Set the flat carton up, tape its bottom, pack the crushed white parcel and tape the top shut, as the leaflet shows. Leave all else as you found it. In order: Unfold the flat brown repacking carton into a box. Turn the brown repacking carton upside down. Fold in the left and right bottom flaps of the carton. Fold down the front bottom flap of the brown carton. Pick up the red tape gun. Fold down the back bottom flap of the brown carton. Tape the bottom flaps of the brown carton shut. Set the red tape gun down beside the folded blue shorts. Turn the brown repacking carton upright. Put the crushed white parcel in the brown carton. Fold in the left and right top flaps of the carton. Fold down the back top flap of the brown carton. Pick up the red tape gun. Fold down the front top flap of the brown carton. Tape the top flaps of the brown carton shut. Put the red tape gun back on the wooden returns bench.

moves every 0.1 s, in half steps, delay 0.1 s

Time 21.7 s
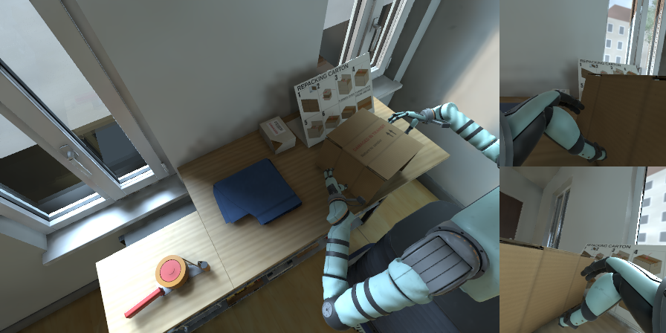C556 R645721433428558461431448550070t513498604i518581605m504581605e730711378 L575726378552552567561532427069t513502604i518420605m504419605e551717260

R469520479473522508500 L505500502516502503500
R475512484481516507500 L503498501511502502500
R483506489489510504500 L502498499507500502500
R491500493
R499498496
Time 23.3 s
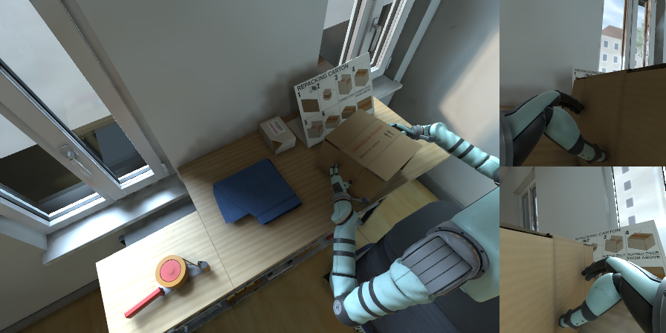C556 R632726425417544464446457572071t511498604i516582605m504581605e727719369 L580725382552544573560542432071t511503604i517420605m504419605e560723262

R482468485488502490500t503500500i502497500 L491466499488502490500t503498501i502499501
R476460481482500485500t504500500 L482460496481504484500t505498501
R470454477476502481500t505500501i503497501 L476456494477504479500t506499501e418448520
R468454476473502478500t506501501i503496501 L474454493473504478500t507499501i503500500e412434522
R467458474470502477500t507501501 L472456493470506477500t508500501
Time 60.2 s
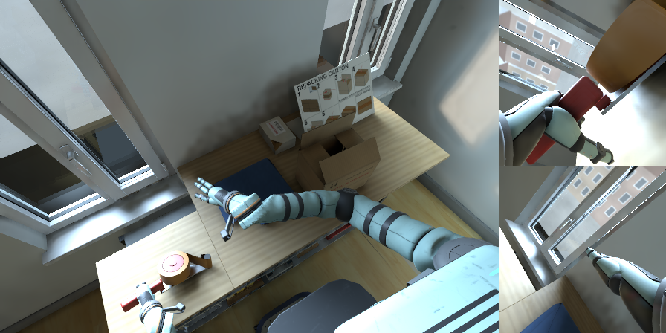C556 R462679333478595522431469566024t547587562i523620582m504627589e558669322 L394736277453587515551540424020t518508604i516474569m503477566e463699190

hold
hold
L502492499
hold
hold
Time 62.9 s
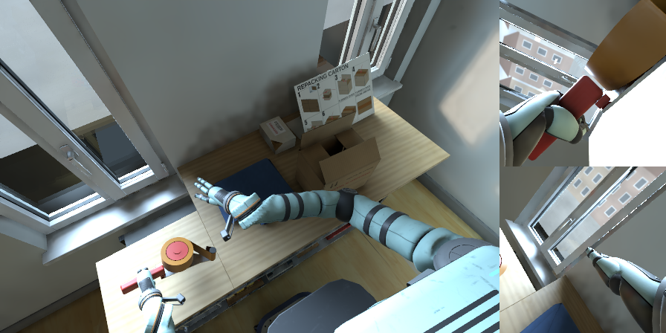C556 R462679332478595522431469566024t547587562i523620582m504627589e558669322 L398723290451583527536548420000t515454587i517471567m505473566e457697191

L553454604520548514500
R501496497 L559452602520550514500
R496496495 L562448594521554516500t505484482
R489496493500498500500 L563446585521556518500t505484481
R479498489 L559446572521556518500
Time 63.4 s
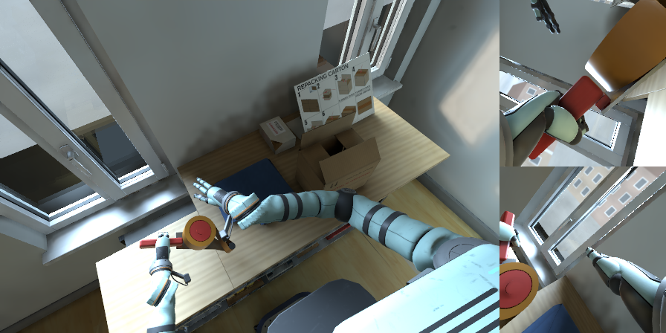C556 R461679332478595522431469566024t547587562i523620582m504627589e557669322 L413710319459568561489563423000t515454587i517471567m505473566e443690201

R469498486500498500500 L553444562522556520500t504484480
R460496485501496502500 L543438546525556521500
R453496481501496502500 L533434531525554521500t505484480
R454496481500496500500 L519426516525552521500
R464496483500496500500 L503414503527550522500
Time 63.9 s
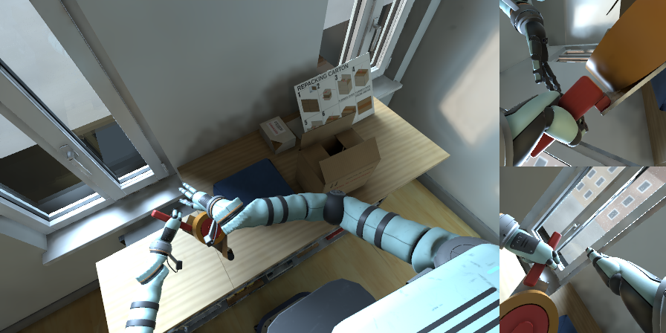C556 R450680328478595521429469564024t547587562i523620582m504627589e549665319 L426695333484544588442568455000t515454586i516472567m505473566e428675213

R476496487 L490400491531548521500
R486496492499498503500 L480392482532544518500
L470386471531536514500
R502496499 L460384461530526512500
L450390452527514509500
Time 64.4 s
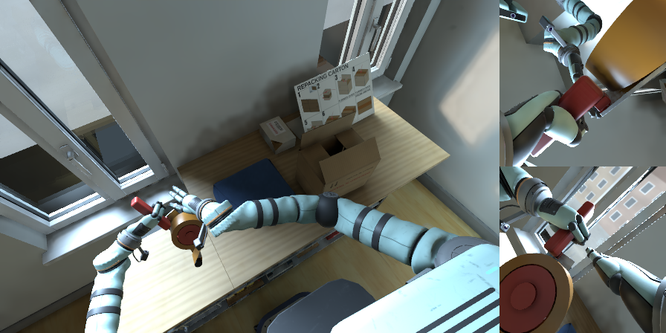C556 R444680327477595520428470562024t547587562i523620582m504627589e544662316 L421667329514516598421561501000t515454586i516472566m505473566e419660220

R503496497 L442398442524504506500
L436404436523496504500
L431408434523490504500
L428410433523488504500
L428410431522488502500
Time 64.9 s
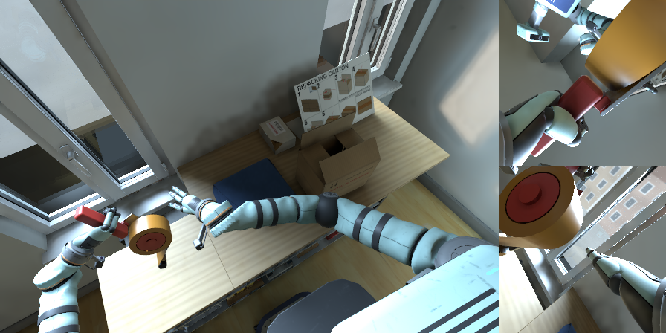C556 R444680326477595520428469562024t547587562i523620582m504627589e544662316 L403641313513495599416553513000t515454586i516472566m505473566e415649213

L428410433522488502500
L429412435522488502500
L437420440520488501500
L447430449518488502500
L463450463513492501500
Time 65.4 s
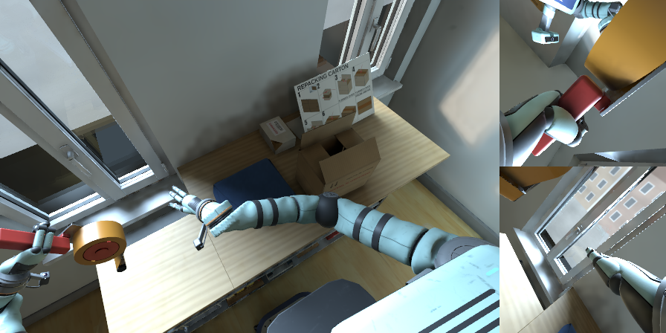C556 R444680326477595520428469562024t547587562i523620582m504627589e544662316 L383619296503477597413548514000t515454586i516472566m505473566e413642207

L478466476508494499500
L491480488
hold
hold
L506494498
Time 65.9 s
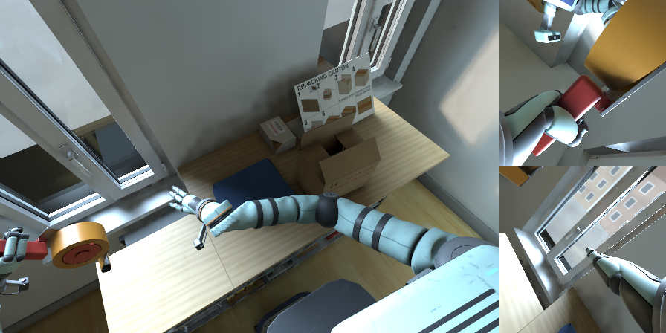C556 R444680326477595520428469562024t547587562i523620582m504627589e544662316 L378614292500472596412546513000t515454586i517472566m505473566e413639208

hold
B500496500
B500489499
B501482499
B501474498
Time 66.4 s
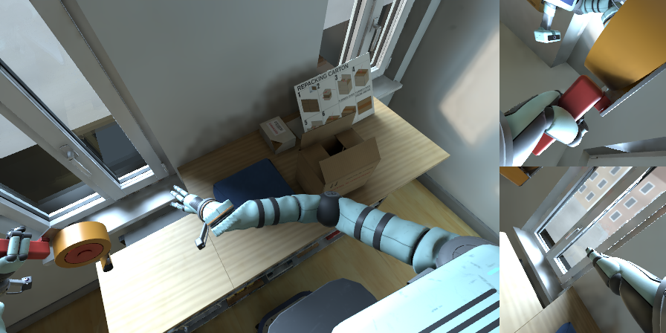C556 R446680328477595520428470562024t547587562i523620582m504627589e546662317 L380614293500471596413547514000t515454586i517472566m505473566e415640209

B501466498
B501460498
B501454497
B501448496
B501443496
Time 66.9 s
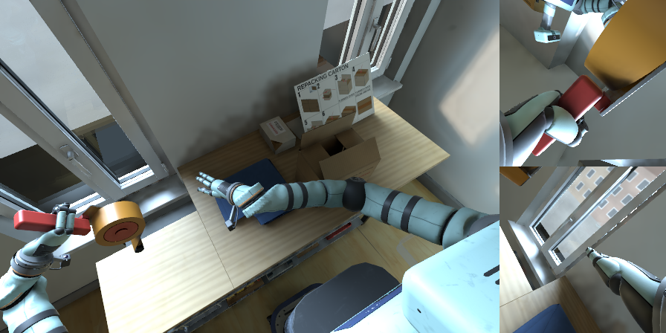C556 R466680340477595520429469563024t547587562i523620582m504627589e563662327 L400614306501472596413546514000t515454586i517472566m505473566e431639219

B501439496
B502435496
B502432496
B502431496
B501429495
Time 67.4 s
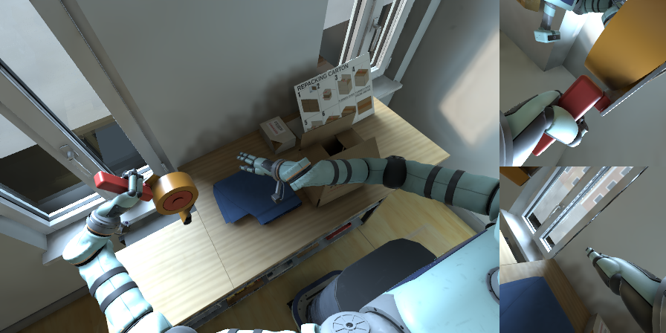C556 R498680359477595520430469564024t547587562i523620582m504627589e594662344 L432614326502472596413546516000t515454586i517472566m505473566e461639238

B501429495
B502430496
B502431496
B501434496
B501437496
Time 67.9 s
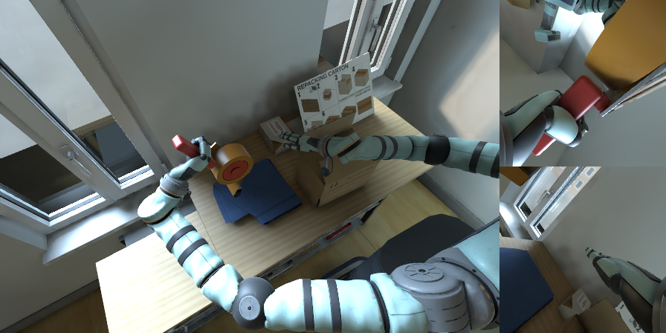C556 R534680378478595521431469566024t547587562i523620582m504627589e629662362 L467614347504472596413546517000t515454586i517472566m505473566e494640259

B502441496
B502446496
B501451497
B501457497
B501464497
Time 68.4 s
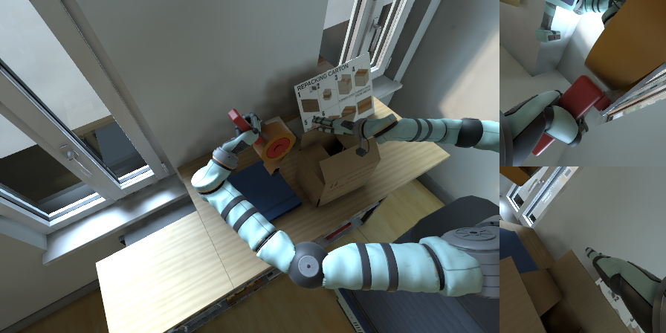C556 R562680394478595521432469566024t547587562i523620582m504627589e658662376 L495614363505472596413546518000t515454586i517472566m505473566e522640276

B501471498
B500478499
L499496496 B500486499
B500494500
hold
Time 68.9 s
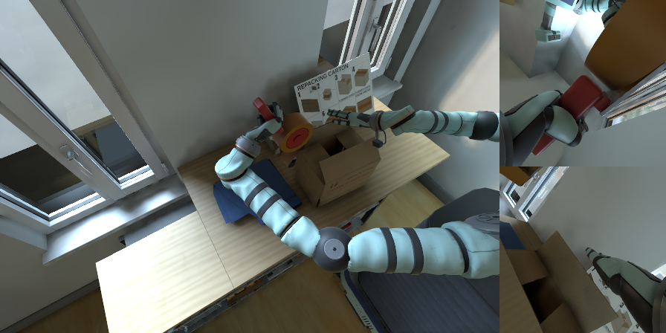C556 R574679400478595521432469567024t547587562i523620582m504627589e672662383 L507613370506472596413546519000t515454586i517472566m505473566e535640283

hold
hold
hold
hold
hold
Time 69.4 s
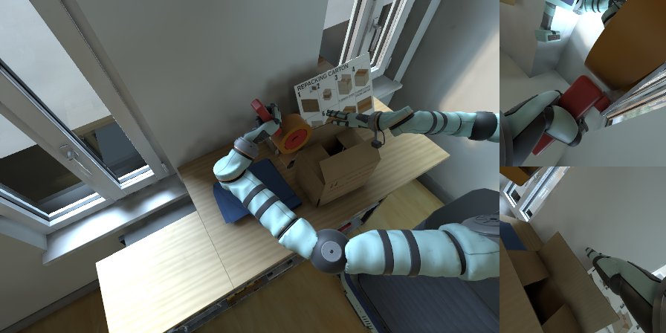C556 R573680400478595521432469567024t547587562i523620582m504627589e672662383 L505614370506472596413546519000t515454586i517472566m505473566e535639283

hold
hold
hold
R504496499
hold
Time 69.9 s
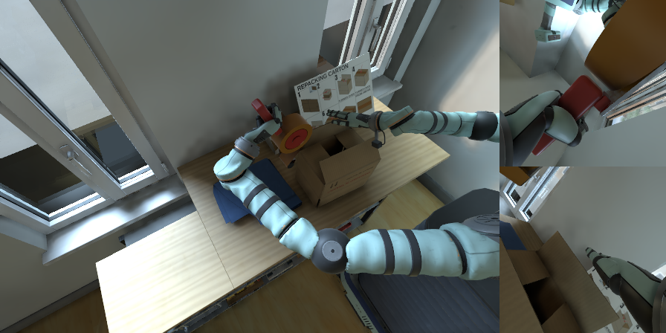C556 R573680400478595521432469567024t547587562i523620582m504627589e672662383 L505614369506472596413546519000t515454586i517472566m505473566e535639283

hold
hold
L506494498
L506494498e501510508
Le505526513
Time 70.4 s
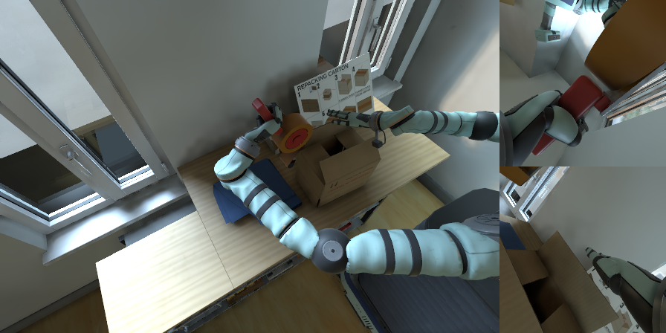C556 R574680400478595521432469567024t547587562i523620582m504627589e672662383 L506614370506472596413546519000t515454586i517472566m505473566e535640283

Le507534519
Le508534523
Le510532526
Le510530528
R503504497 L502492495
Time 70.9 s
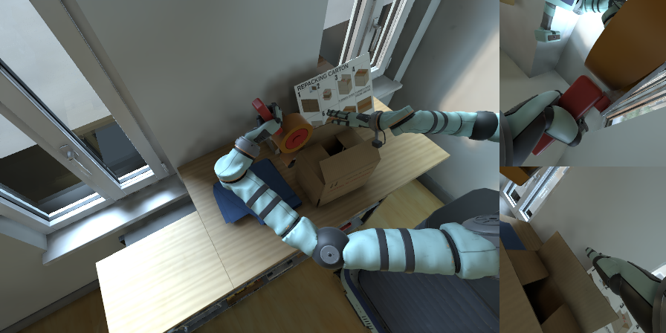C556 R574680400478595521432469567024t547587562i523620582m504627589e672662383 L506614370505472596413546519000t515454586i517472566m505473566e537648287

R500512494 L501490491502502499500
R498520490 L498488488502504499500
R498528488 L497488486502504499500
R497534491e497500497 L498488488502504499500
R499534492e498490505 L499490492
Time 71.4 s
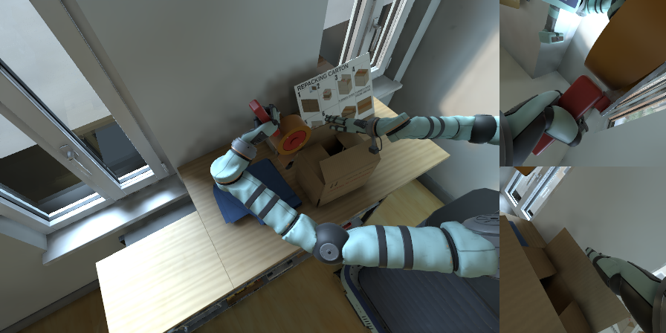C556 R572686398478595521432470567024t547587562i523620582m504627589e672664381 L504613367508470595414546522000t515454586i517472566m505473566e537648289

R502526495m500502497e500494504 L502490495
R506522493500500500500
R507520489m501500500
R508518486497500499500m501498502
R511516483497498499500m501498502 L508496505
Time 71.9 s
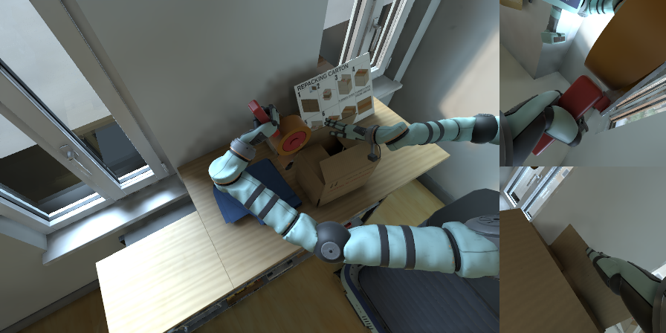C556 R573690396476594524433466566029t547587562i522625576m503633581e673664382 L504612366509470595414546522000t515454586i517472566m505473566e537647290

R512512481499498498500i500494507m501497503 L519494510498500501500
R513512478499500498500i500494508m501496504 L538492516497500503500
R513512476500500500500i500493509m501496504 L558488525496500506500
R513514478503500501500i500492509m501496504 L582484536495502510500
R512518481503500503500i501493508m501495504 L602482545494502513500
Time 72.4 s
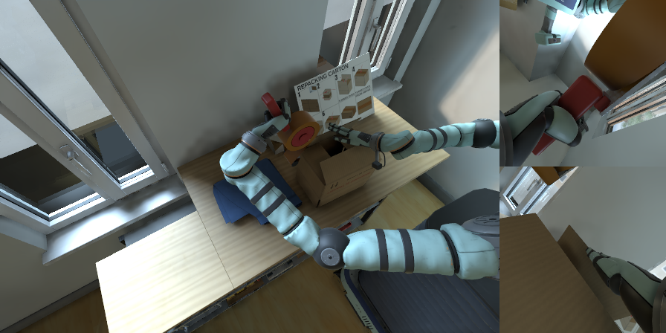C556 R575691390472592527435461565028t547587562i522623578m503632582e675668381 L513611371510472596412543521000t515454586i517472566m505473566e538650288

R510522481506500504500i501493507m501495504 L616484553491500516500e508522499
R511522483507500508500i500493508 L623488557489500517500
R510522486507500508500i500493508m501497501 L625492556489502517500
R508520486507498508500m500500499 L625494556490502519500
R507520485506498504500i499492509m500501500 L627498555491500521500
